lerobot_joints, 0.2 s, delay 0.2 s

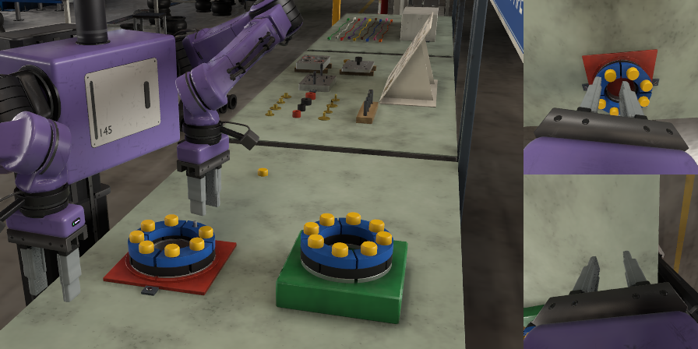R joints 120 94 67 120 51 120 61, 392 -415 114, 0 0 -100, -96 -26 0, 44. L joints 117 6 73 98 90 87 63, 391 -75 117, -1 0 -100, 7 -100 0, 35. Torso joints 722. Base. Camera 1086 -916 595, -52 77 -36, 83 56 0
{"right_j1.pos": 119.7, "right_j2.pos": 93.9, "right_j3.pos": 67.4, "right_j4.pos": 120.0, "right_j5.pos": 50.9, "right_j6.pos": 119.8, "right_j7.pos": 60.6, "right_grip.pos": 47, "left_j1.pos": 116.6, "left_j2.pos": 5.5, "left_j3.pos": 72.6, "left_j4.pos": 97.9, "left_j5.pos": 90.2, "left_j6.pos": 87.2, "left_j7.pos": 62.9, "left_grip.pos": 37, "t1.pos": 721.5, "forward.pos": 0.0, "left.pos": 0.0, "turn_left.pos": 0.0}

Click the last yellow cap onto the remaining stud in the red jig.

{"right_j1.pos": 119.8, "right_j2.pos": 94.4, "right_j3.pos": 67.6, "right_j4.pos": 120.5, "right_j5.pos": 50.6, "right_j6.pos": 120.1, "right_j7.pos": 60.4, "right_grip.pos": 47, "left_j1.pos": 116.8, "left_j2.pos": 5.5, "left_j3.pos": 72.7, "left_j4.pos": 98.3, "left_j5.pos": 90.2, "left_j6.pos": 87.2, "left_j7.pos": 63.3, "left_grip.pos": 37, "t1.pos": 721.5, "forward.pos": -4.1, "left.pos": 0.0, "turn_left.pos": 0.0}
